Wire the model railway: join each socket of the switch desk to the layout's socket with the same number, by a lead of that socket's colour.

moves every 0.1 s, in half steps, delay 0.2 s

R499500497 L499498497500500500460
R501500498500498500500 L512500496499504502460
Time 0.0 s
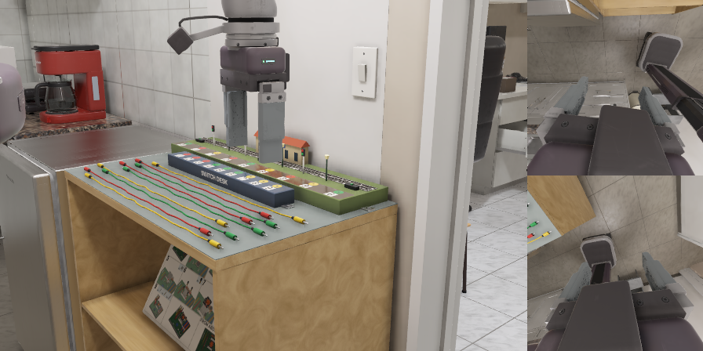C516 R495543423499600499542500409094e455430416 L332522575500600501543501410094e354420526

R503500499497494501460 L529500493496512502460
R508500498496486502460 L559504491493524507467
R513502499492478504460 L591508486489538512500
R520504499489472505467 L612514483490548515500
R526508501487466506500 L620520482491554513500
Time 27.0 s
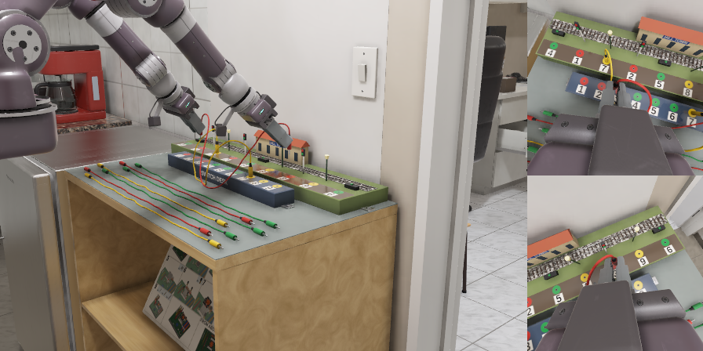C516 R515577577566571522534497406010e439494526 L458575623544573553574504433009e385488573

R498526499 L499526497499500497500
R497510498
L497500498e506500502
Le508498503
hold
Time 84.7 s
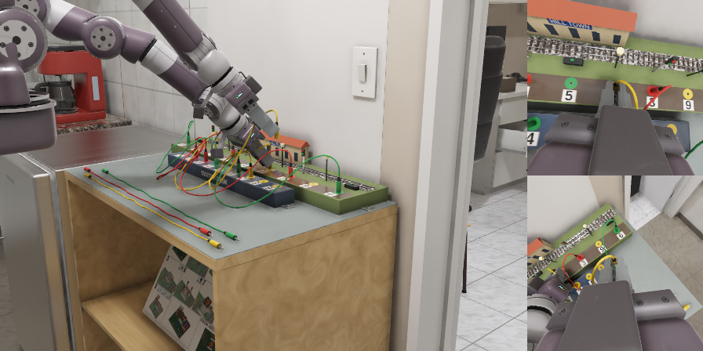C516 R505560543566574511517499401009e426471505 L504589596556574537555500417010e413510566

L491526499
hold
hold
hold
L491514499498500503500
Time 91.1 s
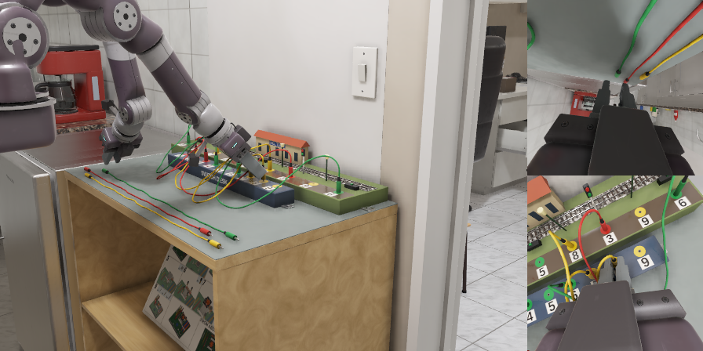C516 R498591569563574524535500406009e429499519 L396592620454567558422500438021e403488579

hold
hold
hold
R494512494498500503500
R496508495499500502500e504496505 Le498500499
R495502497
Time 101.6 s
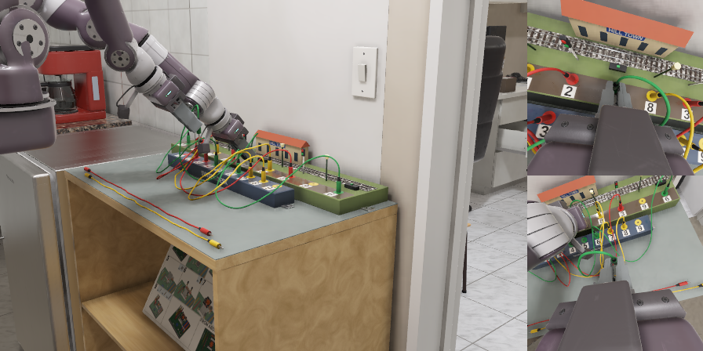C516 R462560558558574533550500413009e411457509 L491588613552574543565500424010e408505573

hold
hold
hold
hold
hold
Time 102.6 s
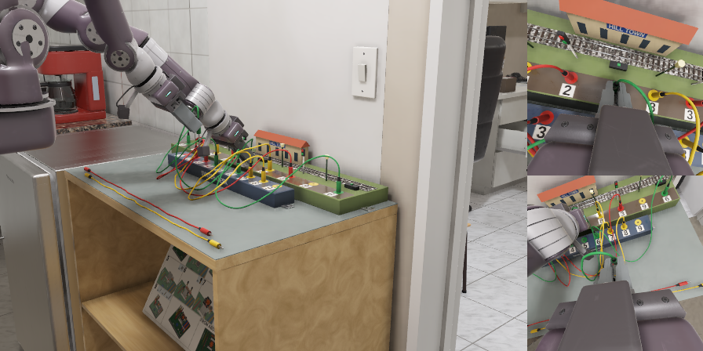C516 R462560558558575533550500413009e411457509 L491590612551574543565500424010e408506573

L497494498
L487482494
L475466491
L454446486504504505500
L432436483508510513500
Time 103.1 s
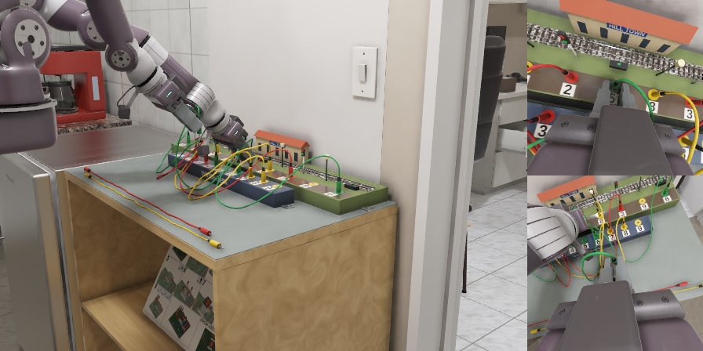C516 R462560559558575533550500413009e411457509 L490588612551574543565500424021e406502573

L412434487516518527500
L398444495520526542500
L388456502525532553500
R499498502 L380464507527536561500
R502498511 L369472509526538565500
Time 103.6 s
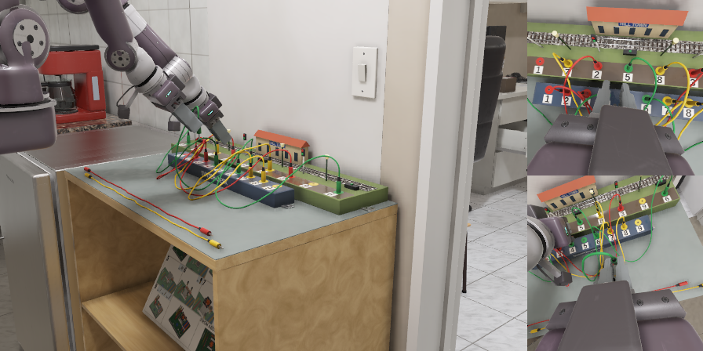C516 R462560558558575533550500413009e411457509 L470573609541579545549523416021e396478570

R506498523500498500500 L362478512523538566500
R514498548500496500500 L360488515519534568500
R522498572501494498500 L358496518517532569500
R527500593501492498500 L361506521511532570500
R529502601500490500500 L365512523506530571500
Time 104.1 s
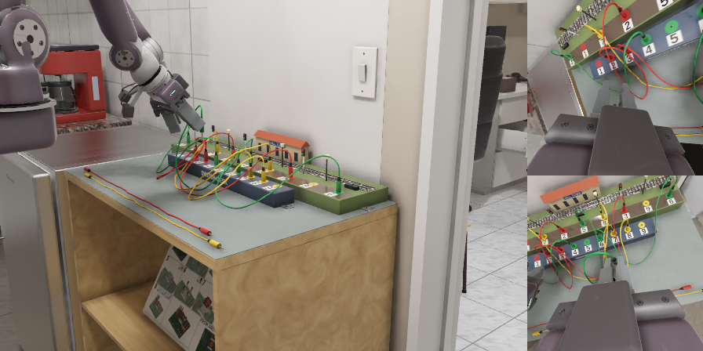C516 R465560566557575534551500414009e414459515 L436568612511583554497555416021e390464570

R528510595500490500500 L370520522501528570500
R524520586501492498500 L377526522498526571500
R519536573503494499500 L387534521493526572500
R515550560503494499500 L397540521490526570500
R512562544 L415546520488524562500
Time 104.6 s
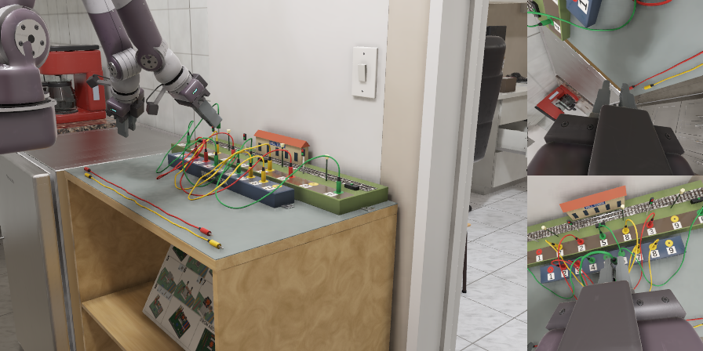C516 R472564590555575537557499418009e421468531 L403573618476578558444538426021e392466576

R507568529 L430550518488520550500
R503564517500498500500e514558526 L444554516492514533500
R500554507 L458552513496508517500
R497538501 L473542508497504508500
R498522499 L485528504499502502500
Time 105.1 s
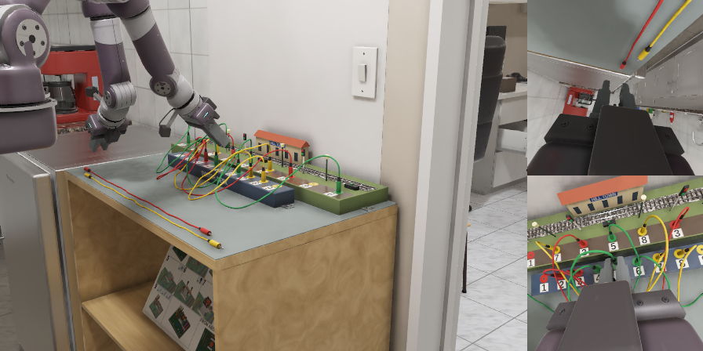C516 R475581599554575539559499419009e425484539 L384587624454567558423502436021e398482584

R499510497
L498502499
hold
hold
R495502497
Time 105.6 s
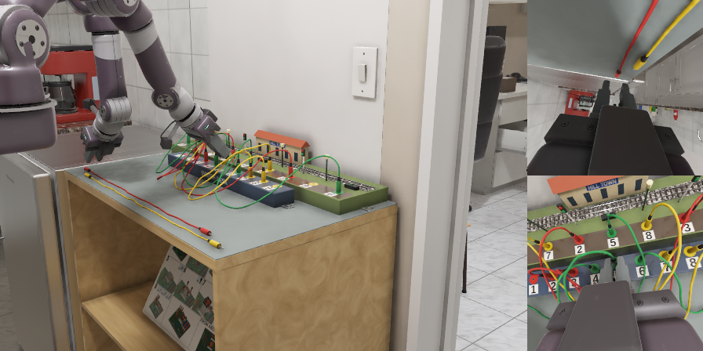C516 R475585599554575539559499419009e425487539 L382592625453567558422500437021e398486585

R490506493
R487510491
R489510491
R493508493
R498506496
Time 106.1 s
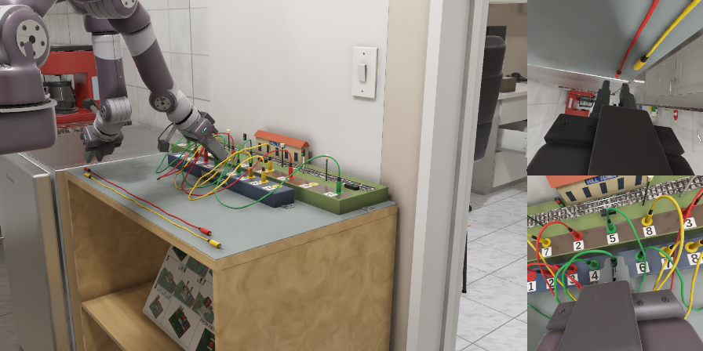C516 R473587598554575539559499419009e424488539 L382592625453567558422500437021e398485585

R498508499
R499508497
hold
L498500499
hold
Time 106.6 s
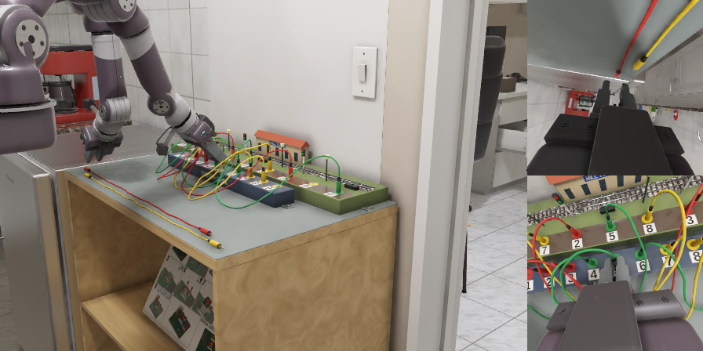C516 R473588598555574540559499419009e423490539 L382592625453567558422500437021e398486585

hold
R501508498
R502510501
R505510503
R507508504
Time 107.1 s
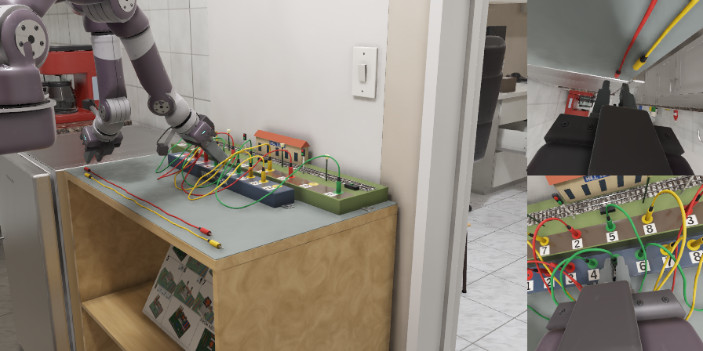C516 R473588598555574540559499419009e424490539 L381592625453567558422500437021e398486585

R507508504501498503500
R508506503
hold
hold
hold
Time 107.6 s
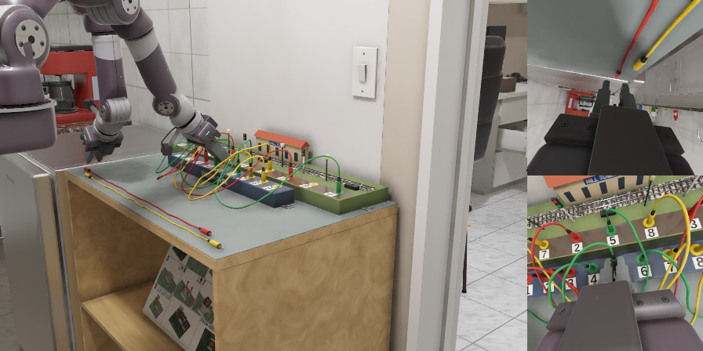C516 R475589600554574540560500420009e425491539 L382592625453567558422500437021e398486585

R496512495
R494520494499500502500
R493528493
R491534489494500506500
R489538488
R487538484
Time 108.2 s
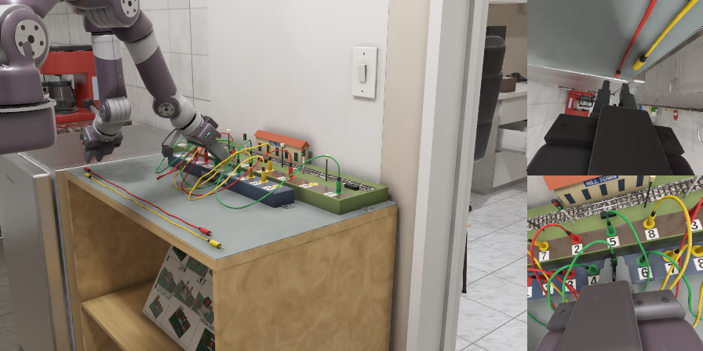C516 R476590601556572541559500419010e425493540 L382592625453567558422500437021e398486585

R485534483
hold
R494516491497500505500
hold
hold
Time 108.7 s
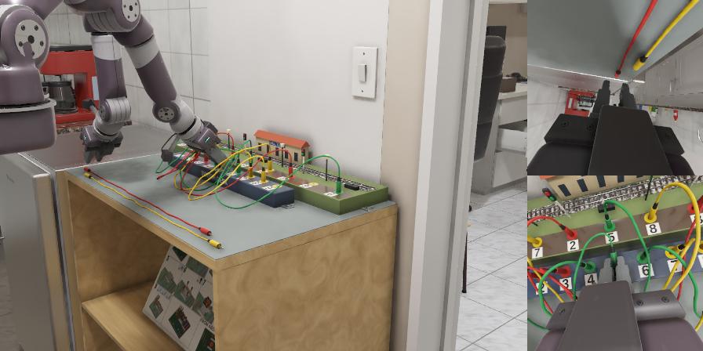C516 R475593600554574540559500420010e425494540 L381592625453567558422500437021e398486585

R494508491
R494496491
R492472487
R491442482497498501500
R485422461486488496500
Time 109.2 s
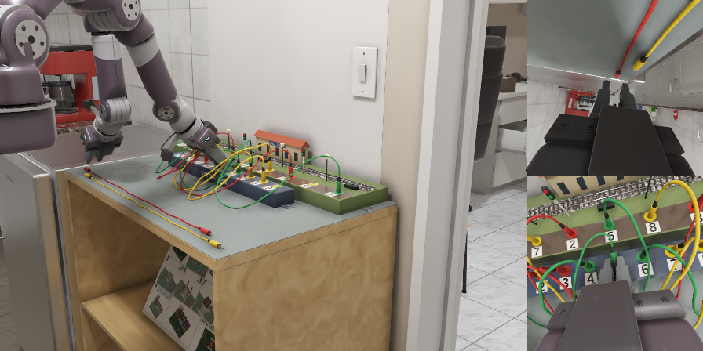C516 R474592599553576539559500420010e425491539 L382592625453567558422500437021e398486585

R482418440469476492500
R488428425453464491500
R497446414443458491500
R503462401440454493500
R507476392439452498500
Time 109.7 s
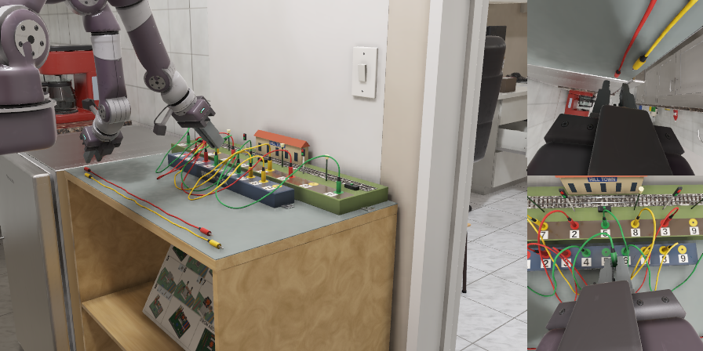C516 R471574586550581531574479436010e424467534 L381592625453567558422500437021e398486585

R510486380439452505500
R514498367440452511500
R518514365446454517500
R520528365452454526500
R522542373461454529500
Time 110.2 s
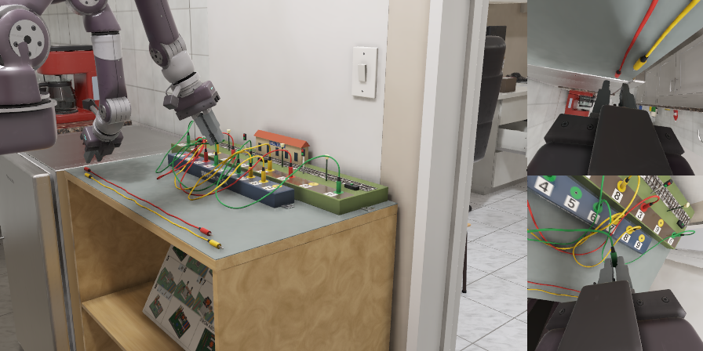C516 R474569556539592505592462490010e433454527 L382592625453567558422500437021e398486585

R524554381471450533500
R522566395480446534500
R520570415489446531500
R517572439496456521500
R509568461498472511500
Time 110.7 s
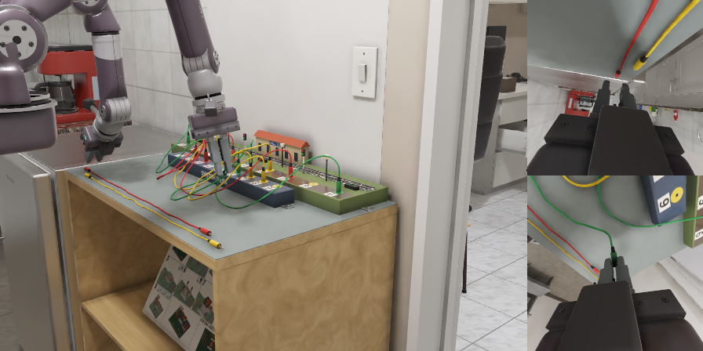C516 R480583527512599491591492540010e452463517 L382592625453567558422500437021e398486585

R503558481499486504500
R498548492
R498536496
R498524499
R498514499
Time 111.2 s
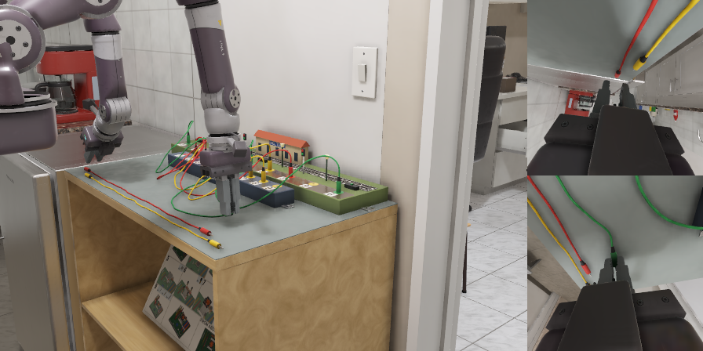C516 R482599519505599491583500556010e461475515 L382592625453567558422500437021e398486585

R497510501
hold
hold
hold
R496504502
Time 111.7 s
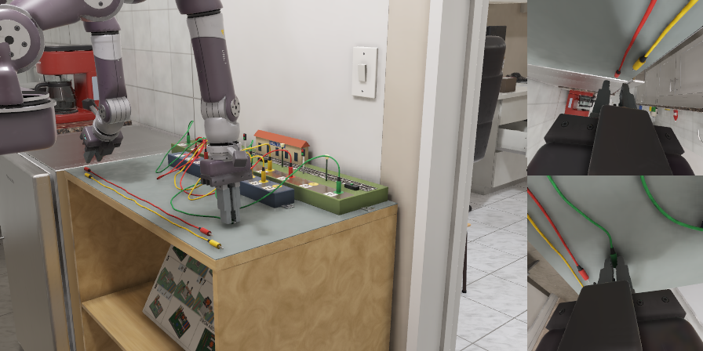C516 R482601519506599492583500556010e462477516 L382592625453567558422500437021e398486585

R496500502500500500511
hold
hold
hold
hold
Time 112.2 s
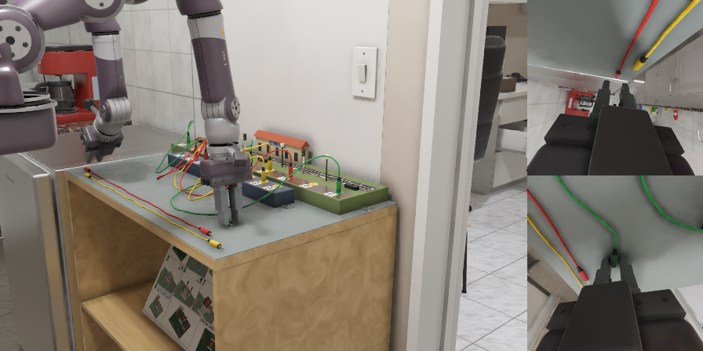C516 R482602520506599492583500556021e462477516 L382592625453567558422500437021e398486585

hold
R498498499
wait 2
R496498499492500494496
R497496501483502489500
R496496502475504483500
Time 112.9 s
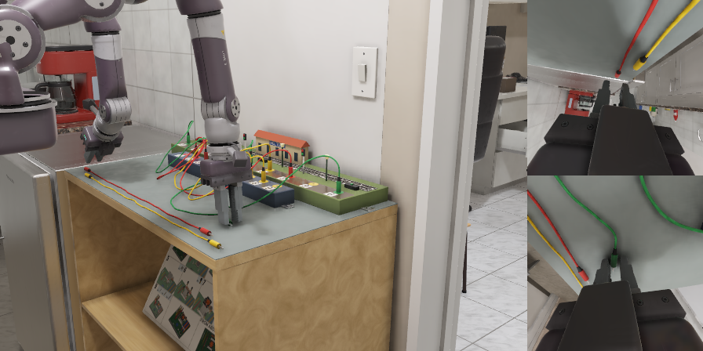C516 R482602519506599491583500556021e461477517 L382592625453567558422500437021e398486585

R498494503470504480500
R497494505467504478500
R497494505468504479500
R495496504468504479500
R495496504468504479500
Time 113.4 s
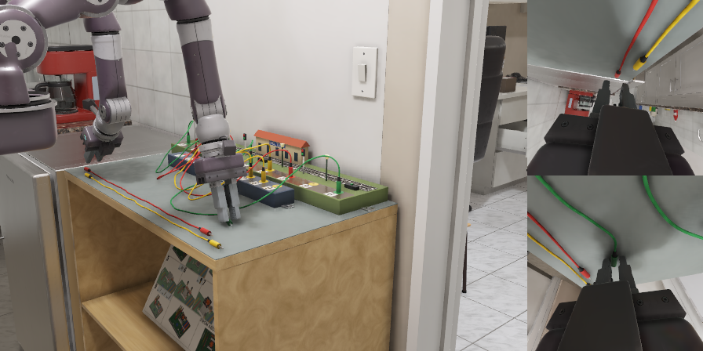C516 R481601520521592467585500553017e453482529 L382592625453567558422500437021e398486585

R495496504467504481500
R495496504467504481500
R495498504472502484500
R496500502477502487500
R497504501
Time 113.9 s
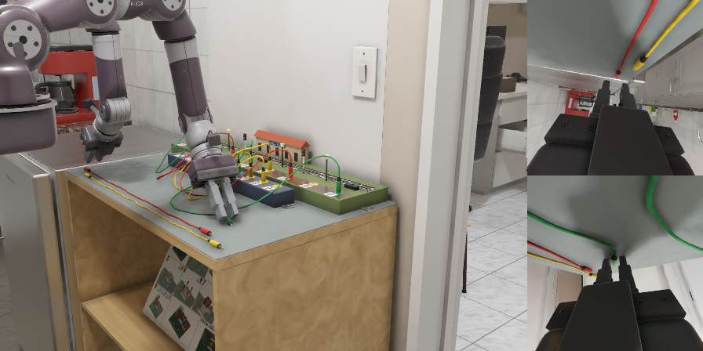C516 R481600522534573441586500550017e446493541 L382592625453567558422500437021e398486585

R498506499495500497500
R499504497
hold
hold
R499498494502500501504
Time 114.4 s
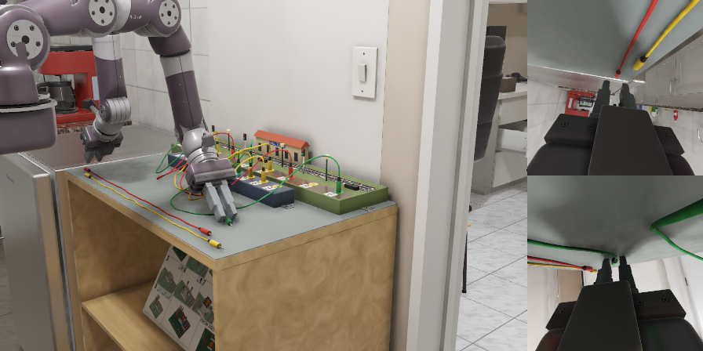C516 R481601522537566435587500550017e445497543 L381592625453567558422500437021e398486585

R499496494
R501496491
R501498491
R502502494
R501504498
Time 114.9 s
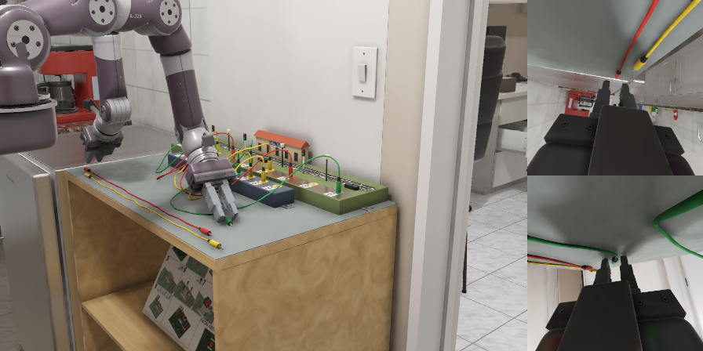C516 R481600521537567435587500550021e445496542 L382592625453567558422500437021e398486585

hold
hold
R499502497500500500479
hold
hold
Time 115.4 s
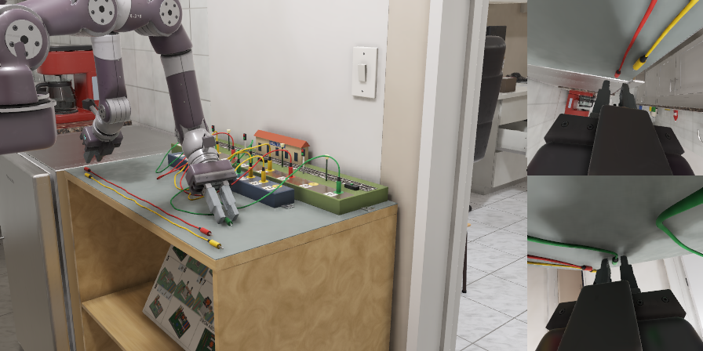C516 R481601521537567435587500550020e445497542 L382592625453567558422500437021e398486585

hold
R499494502503500499500
R496478507504500498500
R491450518508502491500
R486422529519504482500
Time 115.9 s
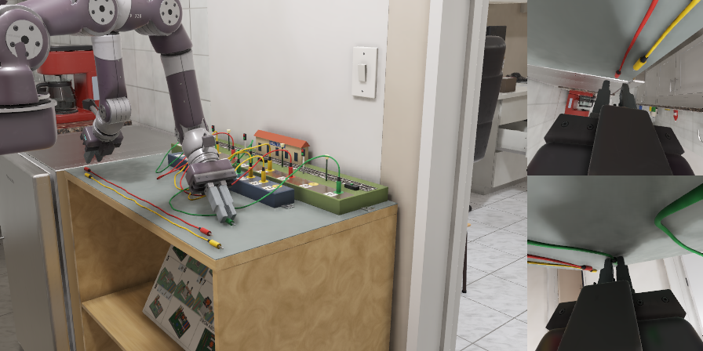C516 R481599521538567436587499550010e445494542 L382592625453567558422500437021e398486585

R483406544533506472500
R482408555548510464500
R487416566557514461500
R489424574564514466500
R491436583567516472500
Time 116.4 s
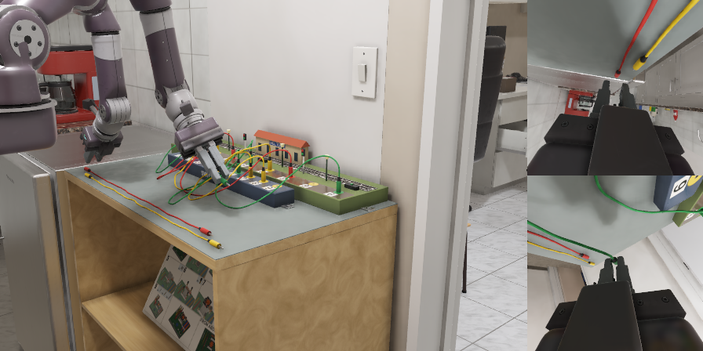C516 R478577534553573457584461537010e433470539 L381592625453567558422500437021e398486585

R492448588568518478500
R493458594569520483500
R495468598569520490500
R497476599569522498500
R497486599568522502500
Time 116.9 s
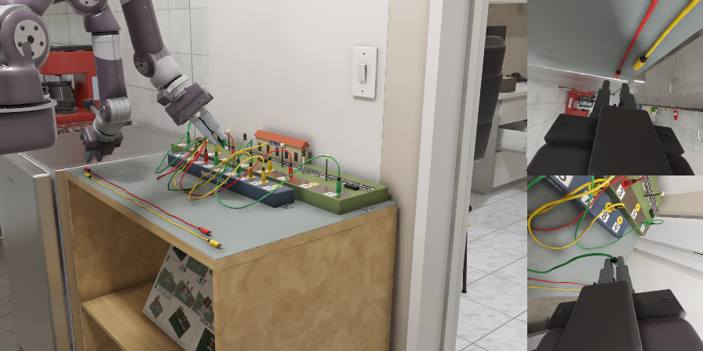C516 R476565558564577494576436490010e424459534 L382592625453567558422500437021e398486585

R496498596567524508500
R496508596565526514500
R496518589563528518500
R496528582559528520500
R497540570553528521500
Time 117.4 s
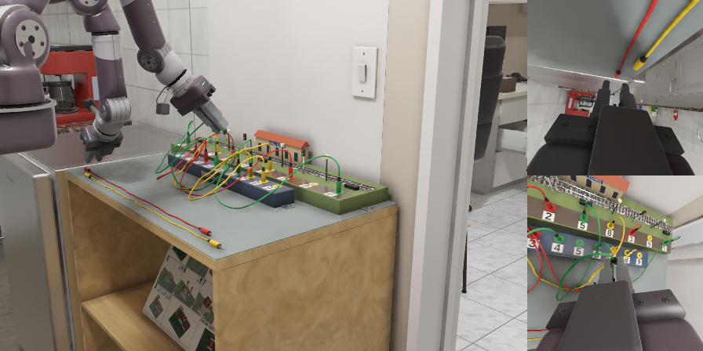C516 R475566583560576524571463440010e423463536 L382592625453567558422500437021e398486585

R499548559545524523500
R498556547534518518500
R499562531521510512500
R499558516509504504500
R500542507
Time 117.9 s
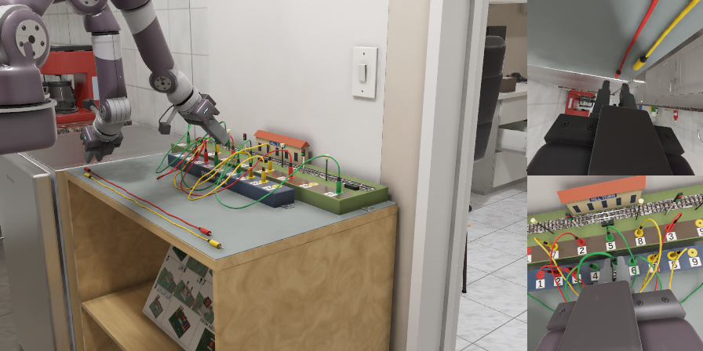C516 R475579598554575539560498420010e425479540 L382592625453567558422500437021e398486585

R499526502
hold
hold
hold
hold
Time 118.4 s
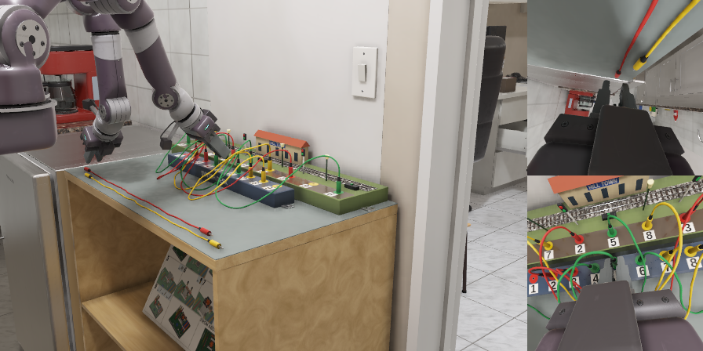C516 R475585599554574540560499420010e425485541 L382592625453567558422500437021e398486585

hold
R501500498
hold
R499498497
R499496497502500501500
hold
R499500497
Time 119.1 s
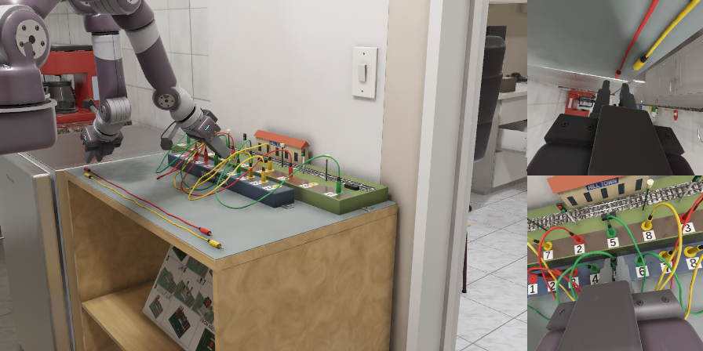C516 R475585599554574540560500420010e426486541 L382592625453567558422500437021e398486585

R497504498
R497506498
R497508501
R498508499
R498508499
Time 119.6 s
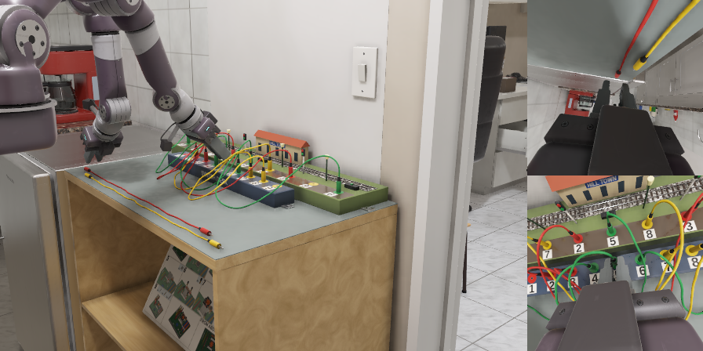C516 R475587599553575540560500420010e426487541 L382592625453567558422500437021e398486585

R499508497
R499508497
R499506497
hold
hold
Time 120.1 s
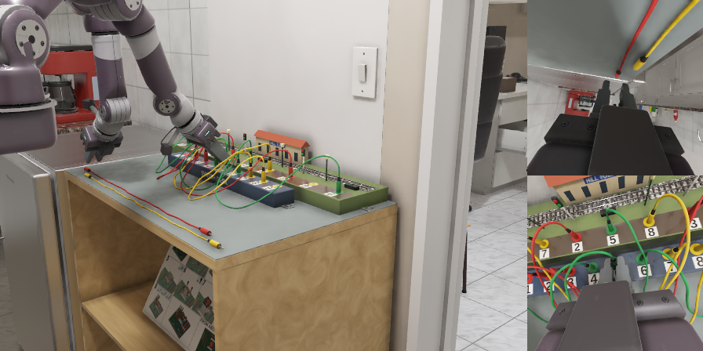C516 R475589600554574540560500420010e426489541 L382592625453567558422500437021e398486585

R498510496
R498518496
R497522493498500503500
R497522493
R497526493
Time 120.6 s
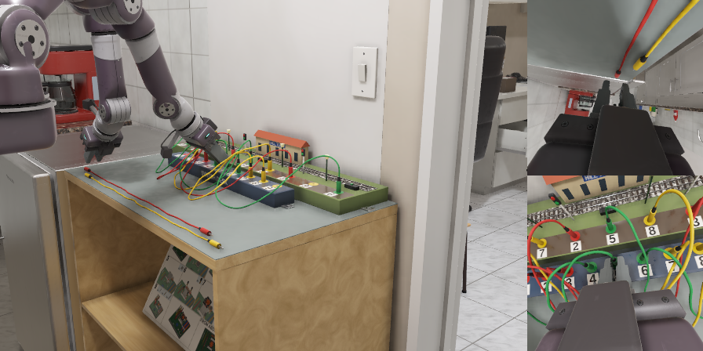C516 R475591600554574540560500420010e426491541 L381592625453567558422500437021e398486585

R497528493495500504500
hold
hold
hold
R497514493497500505500
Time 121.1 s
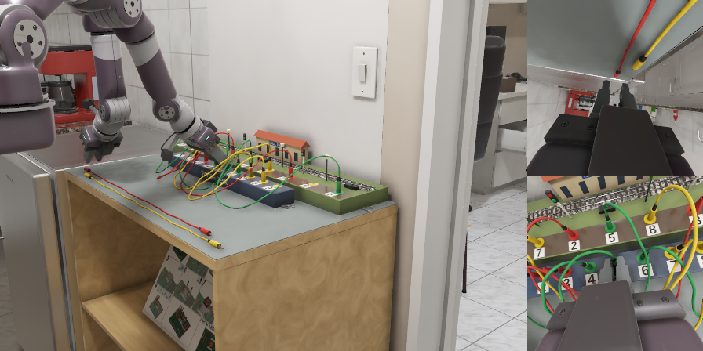C516 R475592600555573540560500420010e426492542 L381592625453567558422500437021e398486585

R496508495498500503500
R498502496499500502500
R498498496499500502511
R497496498
hold
hold
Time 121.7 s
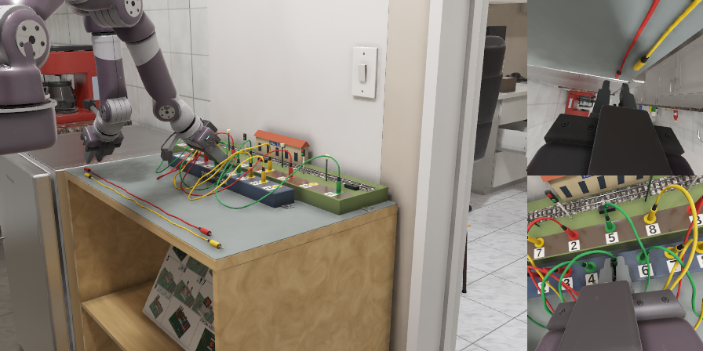C516 R475592600554574540559500420021e426492542 L382592625453567558422500437021e398486585

R498496496
R495484489
R487468479498498499500
R477446463493496496500
R470432444486490493500
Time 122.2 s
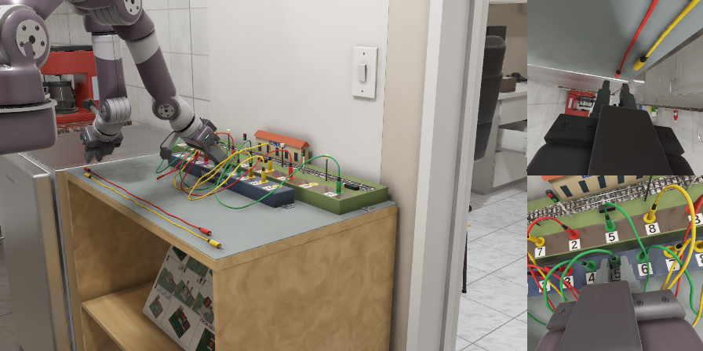C516 R474590599554574540560500420021e425488540 L382592625453567558422500437021e398486585

R472432426471480486500
R478444413457472478500
R482456404445466475500
R485466399438464478500
R486476395434464480500
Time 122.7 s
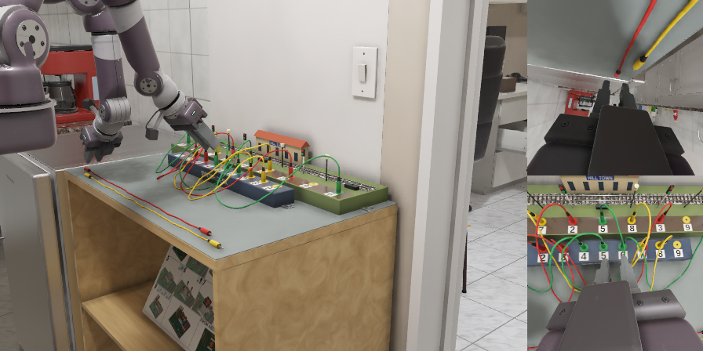C516 R467574581557576532571474434021e420468533 L381592625453567558422500437021e398486585

R488482391430466482500
R490490388427468487500
R493500387426470492500
R495508391426472499500
R498514395425474505500
